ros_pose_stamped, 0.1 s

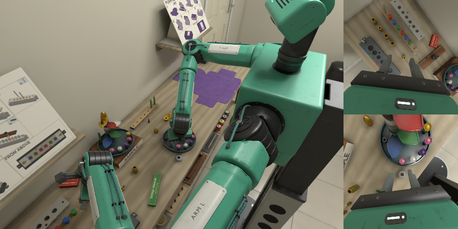R 402 24 111, 16 -19 -97, -75 -66 1, 40. L 514 514 255, 33 28 -90, 65 -76 1, 51. Base. Camera 72 670 975, 37 -64 -67, -87 -49 0
right_pose: {position: {x: 0.4018, y: 0.0239, z: 0.1111}, orientation: {x: 0.905, y: -0.406, z: 0.113, w: 0.055}}
right_gripper: {position: 0.0404}
left_pose: {position: {x: 0.5135, y: 0.5144, z: 0.2547}, orientation: {x: -0.915, y: -0.340, z: -0.206, w: 0.074}}
left_gripper: {position: 0.0507}
base: {forward: 0.0000, left: 0.0000, turn_left: 0.000}

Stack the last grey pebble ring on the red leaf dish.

right_pose: {position: {x: 0.3906, y: 0.0421, z: 0.0818}, orientation: {x: 0.904, y: -0.408, z: 0.115, w: 0.054}}
right_gripper: {position: 0.0487}
left_pose: {position: {x: 0.5137, y: 0.5150, z: 0.2542}, orientation: {x: -0.915, y: -0.340, z: -0.206, w: 0.074}}
base: {forward: 0.0000, left: 0.0001, turn_left: 0.000}
